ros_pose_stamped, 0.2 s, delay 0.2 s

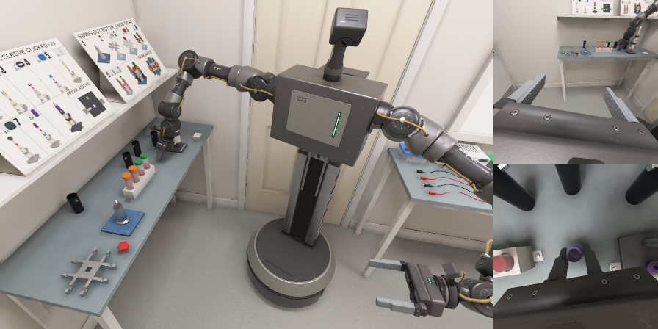R 301 -722 33, 18 -38 -91, -90 -43 0, 29. L 511 349 230, 31 -93 -20, -94 -27 -20, 110. Base. Camera 972 235 828, -67 -42 -61, -55 83 4
right_pose: {position: {x: 0.3012, y: -0.7216, z: 0.0329}, orientation: {x: 0.824, y: -0.523, z: 0.184, w: 0.117}}
right_gripper: {position: 0.0288}
left_pose: {position: {x: 0.5113, y: 0.3494, z: 0.2300}, orientation: {x: 0.577, y: -0.517, z: 0.549, w: 0.314}}
left_gripper: {position: 0.1100}
base: {forward: 0.0000, left: 0.0000, turn_left: 0.000}

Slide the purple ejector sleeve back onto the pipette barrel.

right_pose: {position: {x: 0.2965, y: -0.7086, z: 0.1167}, orientation: {x: 0.815, y: -0.537, z: 0.182, w: 0.119}}
right_gripper: {position: 0.0004}
left_pose: {position: {x: 0.5111, y: 0.3498, z: 0.2299}, orientation: {x: 0.577, y: -0.517, z: 0.549, w: 0.314}}
